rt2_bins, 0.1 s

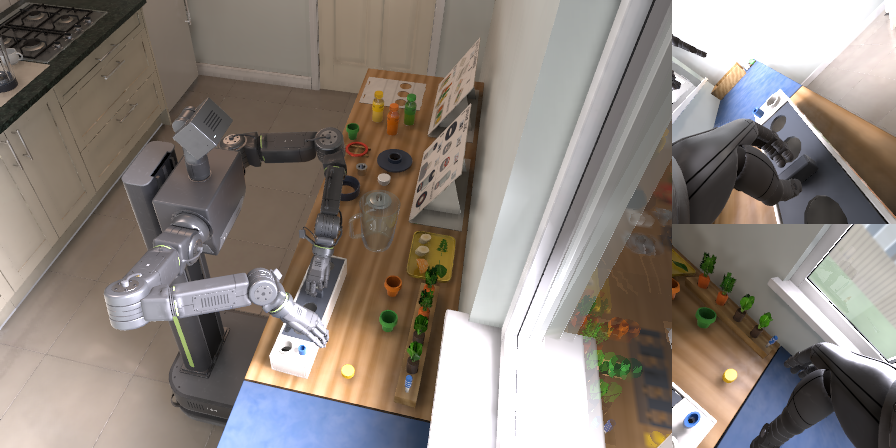R 468 -363 1111, 0 0 -100, 100 0 0, 81, tips 13 -10 103, 18 89 104, 3 90 105, -11 90 102, -24 88 86. L 416 -104 957, 0 -1 -100, 5 100 -1, 22, tips 12 -22 105, 20 -57 106, 5 -57 105, -8 -34 51, -18 -33 47. Base. Camera 732 -1112 2306, -17 68 -71, 97 23 0

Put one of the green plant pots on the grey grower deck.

0 128 128 128 128 128 128 0 128 128 128 128 128 128 128 128 128 128 128 128 128 128 128 127 143 131 128 128 138 103 128 133 128 128 123 128 128 123 128 128 128 128 128 128 128 128 128 128
